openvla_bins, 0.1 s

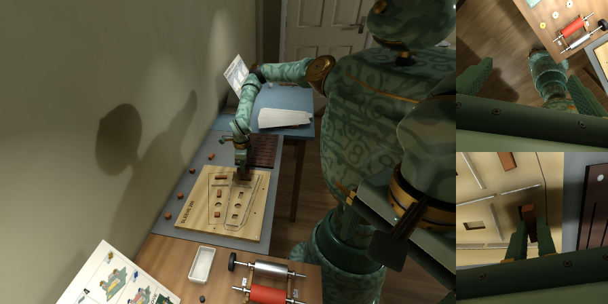R 65 70 1053, 8 79 60, 14 -61 78, 15. L 202 147 309, 8 79 60, -43 -52 74, 110. Base. Camera 762, -8 -79 -60

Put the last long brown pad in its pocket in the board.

129 132 127 128 132 132 0 128 128 128 128 128 128 255 128 128 128
